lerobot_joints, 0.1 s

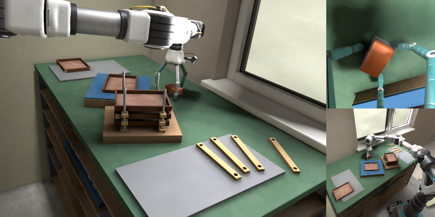R joints 78 74 -79 55 -91 82 29, 523 -656 812, 0 0 -100, -66 75 0, 92, tips 0 -52 199, 45 26 199, -46 26 200. Torso joints 300. Base. Camera -606 -572 1290, 90 -4 -44, -1 -100 8
{"j1.pos": 77.7, "j2.pos": 73.8, "j3.pos": -79.4, "j4.pos": 54.5, "j5.pos": -90.8, "j6.pos": 82.4, "j7.pos": 28.7, "grip.pos": 52, "thumb_x.pos": 0.0, "thumb_y.pos": -52.3, "thumb_z.pos": 199.3, "index_x.pos": 45.2, "index_y.pos": 25.6, "index_z.pos": 199.5, "middle_x.pos": -45.6, "middle_y.pos": 25.9, "middle_z.pos": 199.7, "t1.pos": 299.5, "forward.pos": 0.0, "left.pos": 0.0, "turn_left.pos": 0.0}

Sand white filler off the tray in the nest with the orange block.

{"j1.pos": 77.6, "j2.pos": 73.8, "j3.pos": -79.4, "j4.pos": 54.6, "j5.pos": -90.8, "j6.pos": 82.4, "j7.pos": 28.7, "grip.pos": 48, "thumb_x.pos": 0.0, "thumb_y.pos": -46.3, "thumb_z.pos": 199.3, "index_x.pos": 40.2, "index_y.pos": 23.6, "index_z.pos": 199.5, "middle_x.pos": -40.6, "middle_y.pos": 23.9, "middle_z.pos": 199.7, "t1.pos": 299.5, "forward.pos": 0.1, "left.pos": 0.2, "turn_left.pos": 0.0}
